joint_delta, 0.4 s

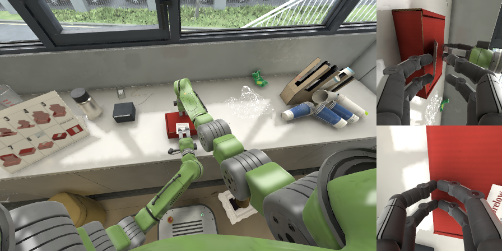R joints -15 41 15 33 150 92 -15, 691 -50 86, 21 1 -98, -98 -5 -21, 0, tips 18 -9 145, 18 4 145, -18 4 145, -18 -8 146. L joints -51 -7 5 97 99 69 52, 514 -34 127, 94 5 -35, 35 2 94, 21, tips 19 19 147, 18 -18 146, -18 -18 146, -18 18 147. Torso joints 777. Base. Head -7 56. Camera 103 -9 812, 55 -7 -83, -13 -99 0

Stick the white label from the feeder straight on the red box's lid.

R501503494495503495501501t500503499i500499500m500500500r500504499 L490443511559493520487499t500499500m500500500r500500500 B500500500
